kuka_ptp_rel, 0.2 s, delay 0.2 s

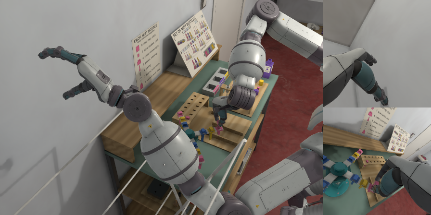R joints 141 2 -105 114 89 -101 150, 535 152 249, -1 -1 -100, 73 -69 0, 5, tips 21 40 153, 24 77 155, 9 56 78. L joints 84 56 -11 88 8 -29 34, 866 667 701, 91 37 -18, -20 0 -98, 119, tips 21 14 152, 30 -130 154, 6 -130 154. Torso joints 437. Camera 232 1080 1158, 42 -63 -65, -85 -53 -4

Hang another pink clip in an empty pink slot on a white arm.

R: PTP_REL {A1 -0.34, A2 -0.26, A3 -0.43, A4 -0.13, A5 -0.36, A6 0.28, A7 0.23}
R: GRIP(0.0)
L: PTP_REL {A1 0.17, A2 -0.05, A3 -0.12, A4 -0.17, A5 0.02, A6 0.06, A7 -0.06}
